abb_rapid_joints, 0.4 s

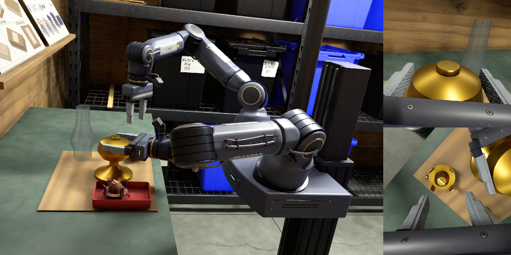R joints 25 48 61 92 121 -82 -91, 491 -143 171, 0 0 -100, 64 77 0, 54. L joints 20 82 43 114 164 76 -64, 560 -32 123, 94 -35 -3, -35 -94 0, 99. Torso joints 549. Camera 526 1059 561, -18 -93 -32, -98 15 11
T_ROB_R: MoveAbsJ [24.9,48.1,61.1,91.8,121.2,-82.4,-90.8], vmax, fine, tool0;
T_ROB_R: g_MoveTo 54.0;
T_ROB_L: MoveAbsJ [20.2,81.9,43.5,114.4,163.5,75.6,-64.0], vmax, fine, tool0;
T_ROB_L: g_MoveTo 98.8;
Set_torso [549.0];

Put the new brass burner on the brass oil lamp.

T_ROB_R: MoveAbsJ [28.3,52.3,55.8,97.6,115.4,-73.6,-85.2], vmax, fine, tool0;
T_ROB_L: MoveAbsJ [20.1,82.0,43.5,114.4,163.7,75.7,-64.1], vmax, fine, tool0;
T_ROB_L: g_MoveTo 89.2;
